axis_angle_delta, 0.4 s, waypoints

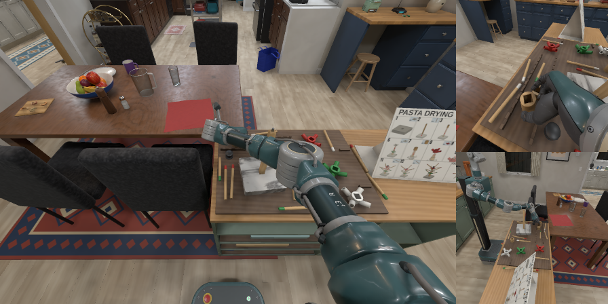R 720 -41 82, 56 5 -83, 7 -100 0, 36, tips 15 11 124, 15 82 125, 6 44 74, -10 40 66, -22 39 60. Base. Head 0 50. Camera 132 -2 668, 64 0 -77, 0 -100 0

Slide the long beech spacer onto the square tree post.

position: 0.3 0.0 -1.5; rotation: -0.65 0.06 0.76 0.6; gripper: 3.6; thumb: 0.0 0.2 0.0; index: 0.0 -0.1 0.0; middle: 0.0 0.0 0.0; ring: 0.0 0.0 0.0; little: 0.0 -0.1 -0.1
base: 0.0 0.0 0.0
head: -0.2 0.0
